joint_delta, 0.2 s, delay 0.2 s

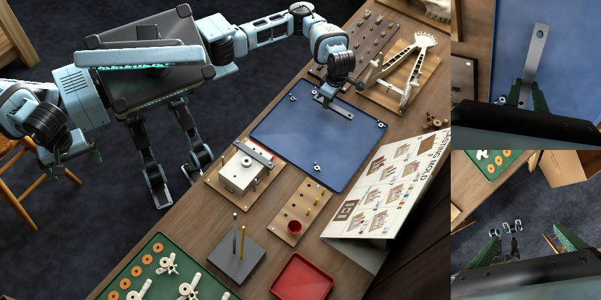R joints 30 131 36 109 138 -98 38, 380 -322 279, 0 0 -100, 0 -100 0, 110. L joints 133 94 -85 109 94 -103 40, 387 536 57, 0 0 -100, 41 -91 -1, 21. Torso joints 278. Base. Camera 1021 -187 1201, -47 22 -85, 45 89 -1

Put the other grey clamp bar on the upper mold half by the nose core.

R495496497508495508502500 L517408514577549484677479 T506 B500500500
